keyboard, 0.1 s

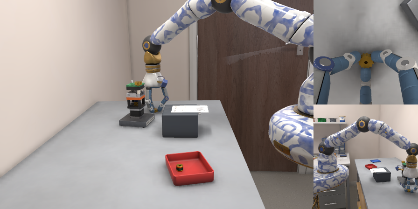R -20 304 1070, 0 100 -1, -100 0 4, 20, tips 0 -18 147, 16 9 147, -16 9 147. Base. Camera 322, -1 26 97, 100 4 0

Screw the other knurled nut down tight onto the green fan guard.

> x16 thumb 0 1 -1 index -2 -1 -1 middle 2 -1 -1
